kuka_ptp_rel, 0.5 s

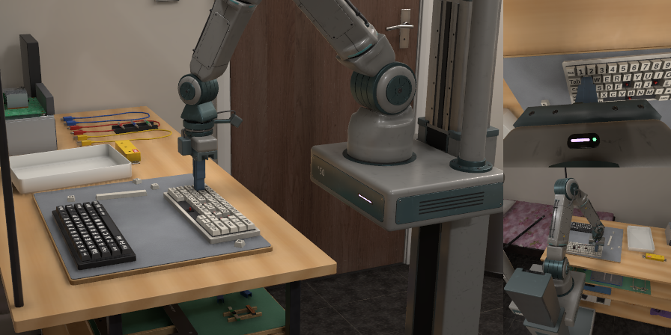R joints -4 36 -30 125 39 28 -59, 436 -152 49, 1 -1 -100, -3 100 -1, 0. Torso joints 527. Base. Camera 988 1479 646, -37 -88 -31, -92 39 0

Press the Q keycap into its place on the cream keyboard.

PTP_REL {A1 -4.36, A2 -2.37, A3 -6.33, A4 -2.88, A5 -3.53, A6 6.64, A7 3.97}
GRIP(24.2)
